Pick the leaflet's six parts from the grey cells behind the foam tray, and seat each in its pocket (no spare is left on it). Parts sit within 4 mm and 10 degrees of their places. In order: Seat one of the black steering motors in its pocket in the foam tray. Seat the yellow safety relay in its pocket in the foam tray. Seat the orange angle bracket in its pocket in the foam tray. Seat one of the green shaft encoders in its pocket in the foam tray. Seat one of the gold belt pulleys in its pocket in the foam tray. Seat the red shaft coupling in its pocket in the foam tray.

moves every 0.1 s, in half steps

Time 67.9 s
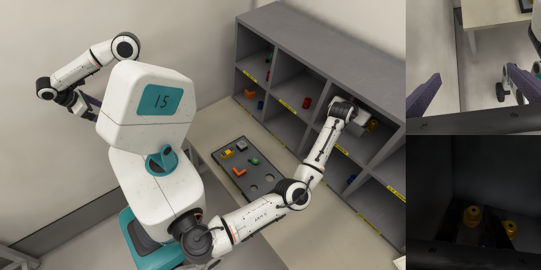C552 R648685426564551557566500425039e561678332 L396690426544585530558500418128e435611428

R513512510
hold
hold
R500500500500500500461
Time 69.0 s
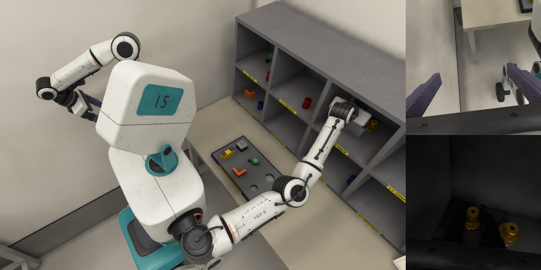C552 R649686427564551557566500425023e560677334 L396690426544585530558500418128e435611428

R500494500
R500488500502500499500
R497482497505498496500
R494476492509494492500e523520457
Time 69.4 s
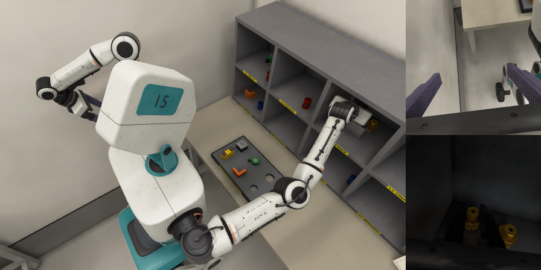C552 R648683427565548559567500426023e561677333 L395690426544585530558500418128e435611428

R481458482515492485500e533536431
R460442474520488481500e535544415 Le502502499
R439438465519486483500e528538409
R425442458514486487500e520530415
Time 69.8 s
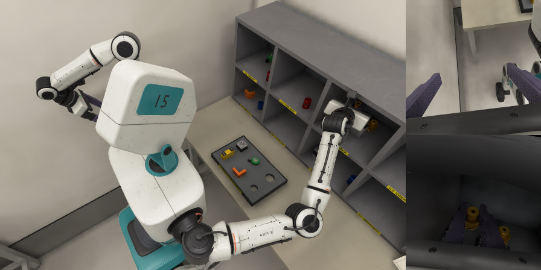C552 R638671420565531570573500432023e567686315 L396690426543585530557500418128e435611428

R415458454507488495500e514516431
R411478449497490503500
R410500447489492509500
R412522447484496513500
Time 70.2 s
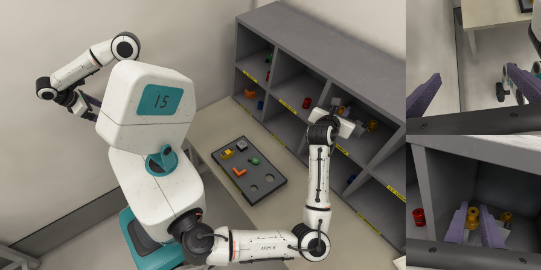C552 R618668409559535572577500437023e569688301 L395690426543585530557500418128e435611428

R419546454484500513500
R426566460485504511500
R436580467489508509500
R441584473492510508500e497526477
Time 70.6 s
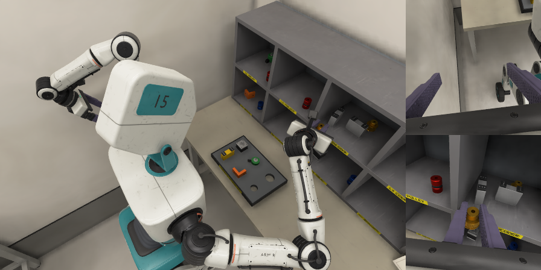C552 R602683401559545566575500433023e569692294 L396690426543585530557500418128e435611428

R444586476495510504500
R445588478497510503500
R445588478497512503500
R445588478497512503500
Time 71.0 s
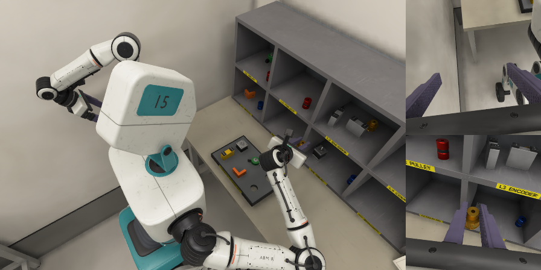C552 R591700397563548561569500428023e567701290 L396690426543585530558500418128e435611428

R446588480498512501500
R447588479498512501500
R447588479497512503500e484544509
R447588479497512503500e484542509
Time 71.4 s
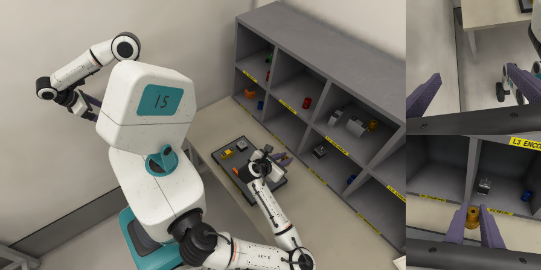C552 R577722391568549554562500421023e564711291 L396690426543585530558500418128e435611428

R449584478499510503500
R452580479498510501500
R460564482498508501500
R471546489499504503500
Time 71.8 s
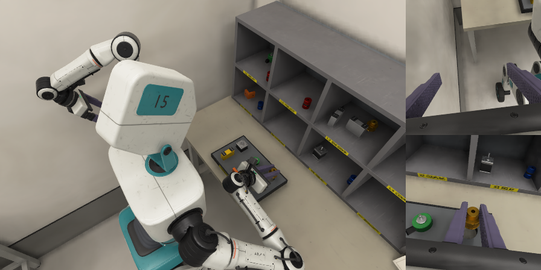C552 R567738387571550549556500417023e559721293 L396690426544585530558500418128e435611428

R484524494499502503500
hold
hold
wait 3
R502500499
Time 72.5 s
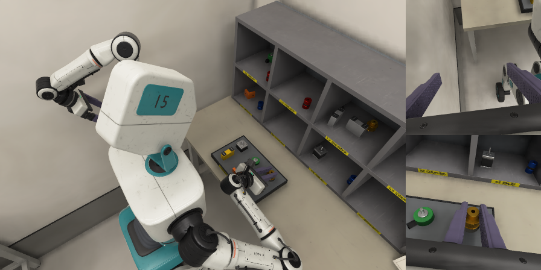C552 R566740387571551548556500417023e558723294 L396690426544585530558500418128e435611428

hold
hold
hold
R500502500
R497506499
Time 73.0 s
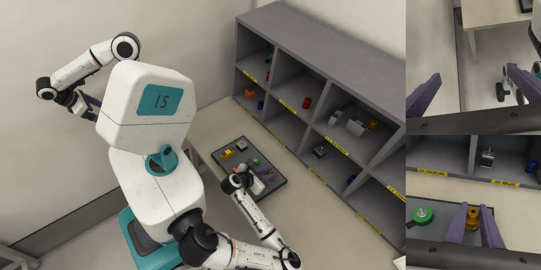C552 R566740387571551548556500417023e558723293 L396690426544585530558500418128e435611428

R496510500
R498512501
R500512500
R500510500
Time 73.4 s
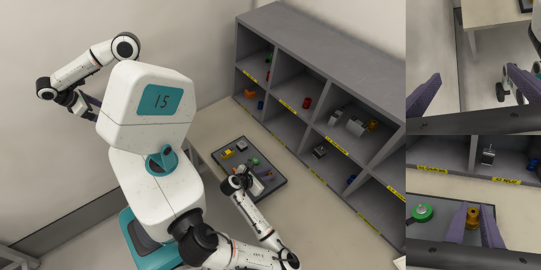C552 R566743387571551548556500417023e557724293 L396690426544585530558500418128e435611428

R498510501e502498499
R500512500
R500512500
R500510500498500501500
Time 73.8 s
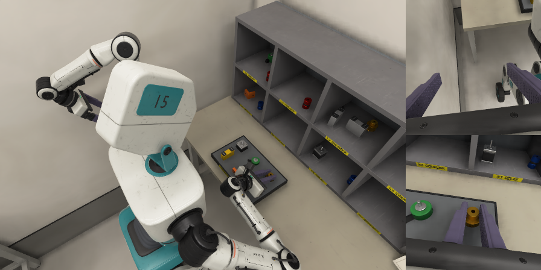C552 R566746387571551548556500417023e557725292 L396690426544585530558500418128e435611428

R500510500
R500510500
R500508500
hold
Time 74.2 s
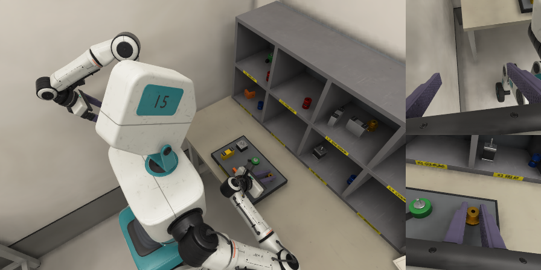C552 R566747387571551548556500417023e557725292 L395690426544585530557500418128e435611428

hold
R500504500500500500523
hold
hold
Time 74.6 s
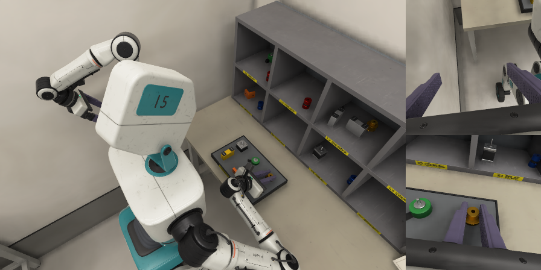C552 R566747387572551548556500417023e556725292 L395690426544585530557500418128e435611428

hold
hold
hold
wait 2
R500480500
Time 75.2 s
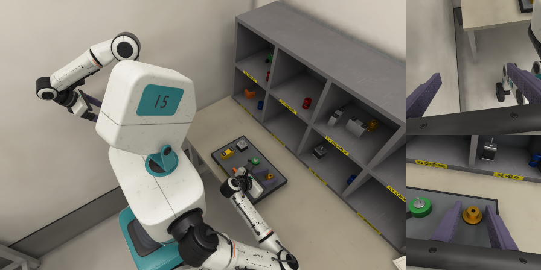C552 R566748387572551548556500417046e556725292 L396690426544585530558500418128e435611428

R502460504500498500500
R510442522500496500500
R520432541502494499500e520466537
R527424554501492497500e523458542
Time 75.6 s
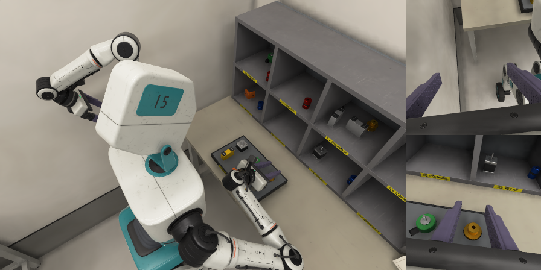C552 R568736392570551550558500418046e560721297 L396690426544585530558500418128e435611428

R530420559499492498506e520456546
R530418559500492500500e516454547
R530418559501492502500e515454544
R530418559501490502500e511454541
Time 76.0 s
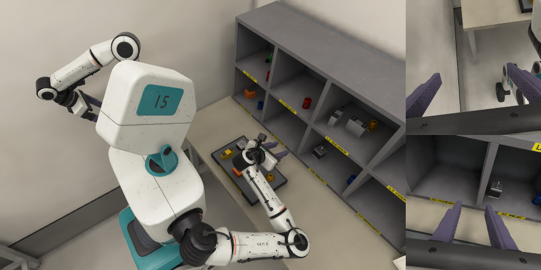C552 R575718405567551554563500422049e564711307 L396690426544585530558500418128e435611428

R529418557500490500500e507452543
R529418557500490500500e507448541
R527418558499488503500
R527416558500488500500
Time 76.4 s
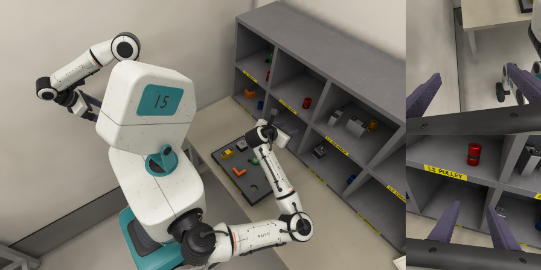C552 R582699418562553558569500427052e565699317 L396690426544585530558500418128e435611428

R528416555502490499500
R530420550504494498500
R533426542
R532440530503500497500
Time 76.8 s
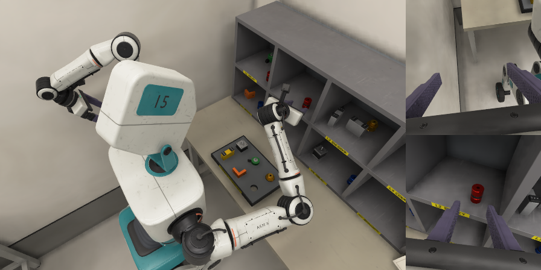C552 R589682429559552562572500431052e564688326 L396690426544585530558500418128e435611428

R529458518
R518478507
hold
R502500499502502499500
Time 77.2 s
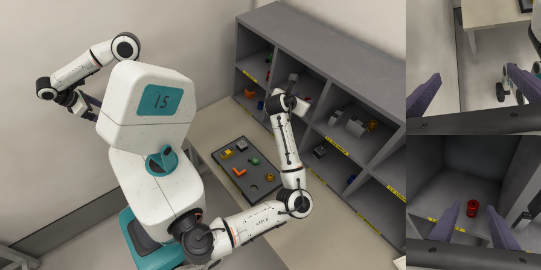C552 R593676431560551562572500431052e563684328 L396690426544585530558500418128e435611428

hold
R500502500
hold
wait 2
R498502501
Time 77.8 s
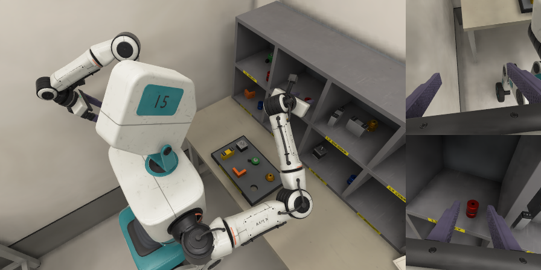C552 R593676431560550562572500430052e563684328 L396690426544585530558500418128e435611428

hold
hold
hold
R514514512
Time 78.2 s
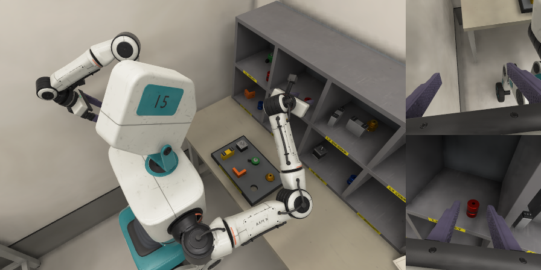C552 R593676431560550562572500430052e563684328 L395690426544585530558500418128e435611428

R526530526
R531540532
R531538532e495510509
R525532528
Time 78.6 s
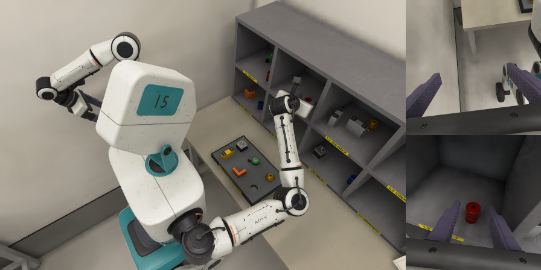C552 R599684437560550562572500430052e562687330 L396690426544585530558500418128e435611428

R518524521
R509514511
R503504503
hold
R500500500500500500460
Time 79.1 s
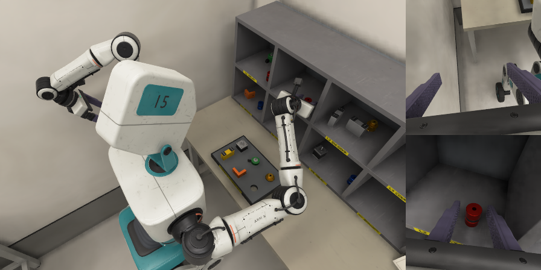C552 R602687440560550562572500430052e561688332 L395690426544585530558500418128e435611428

R500500500500500500460
R500498500500500500460
R500498500500500500460
R500500500500500500471
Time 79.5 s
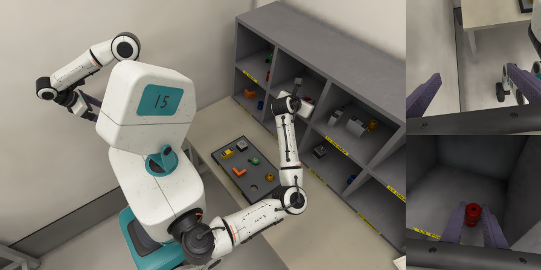C552 R602687440560550562572500430029e561688332 L396690426544585530558500418128e435611428

hold
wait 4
R500494500
R497490497500498500500
R481490486500492500500
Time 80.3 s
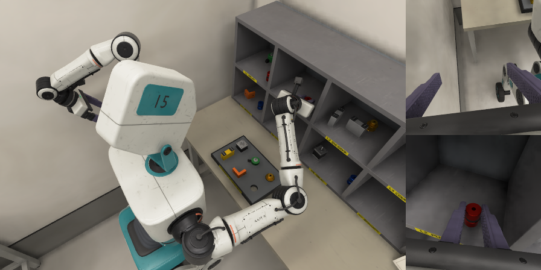C552 R601686440559550563573500431029e561688332 L396690426544585530558500418128e435611428

R465492469498486501500
R449492448498476501500
R438492431496468502500
R440512421497466503500
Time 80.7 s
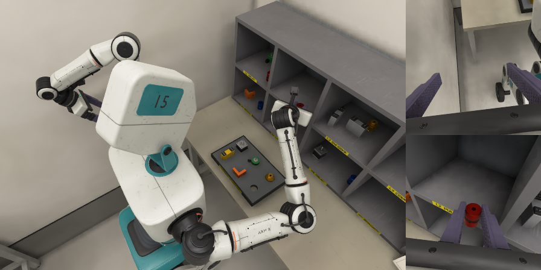C552 R589684427546551573585500447029e566691320 L396690426544585530557500418128e435611428

R448536420499464503500e519540392
R457558425498464501500e509548385
R460570428498464501500
R458576433500466500500
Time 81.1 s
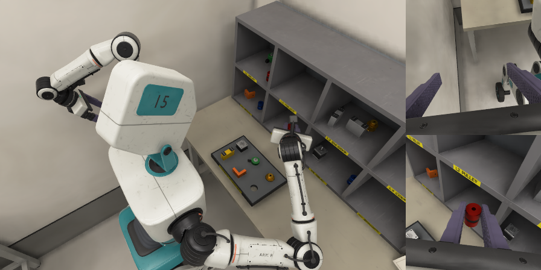C552 R579697411525552582596500471029e567702296 L396690426544585530557500418128e435611428

R459578435501466502500
R456576434501468502500
R452574434502468499500
R446572436502468499500
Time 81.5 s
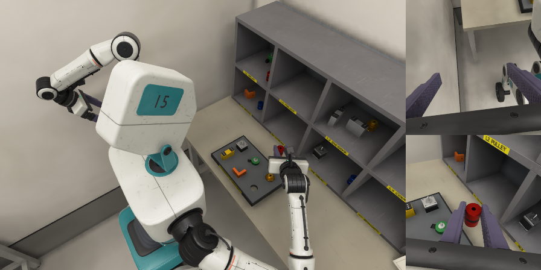C552 R570712398507551586600500492029e560710273 L396690426544585530557500418128e435611428

R444572437501470502500
R443572439501472502500
R440570441500474500500
R440570441500476500500
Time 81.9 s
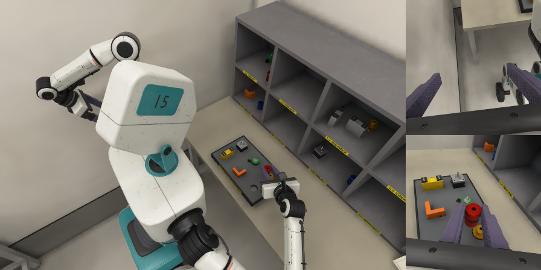C552 R555730383487550586599500515029e551710255 L396690426544585530557500418128e435611428

R441566445500478500500
R451552458500482500500
R463538470498486501500
R479522483498492501500
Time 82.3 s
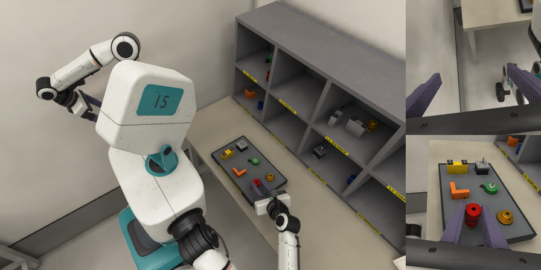C552 R545740375476550583596500527029e544708246 L396690426544585530558500418128e435611428

hold
hold
hold
hold
R499502503
